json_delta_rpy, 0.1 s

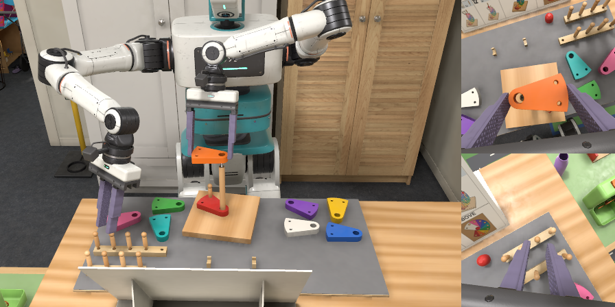R 560 -333 954, 24 -24 -94, -71 -71 0, 27. L 382 -74 1030, 33 -9 -94, -27 -96 0, 96. Base. Camera 1426 -102 1681, -84 7 -53, 9 100 -1

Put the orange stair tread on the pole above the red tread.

{"left": {"position": {"x": -0.2, "y": -1.0, "z": -5.7}, "grip": 0.67}}
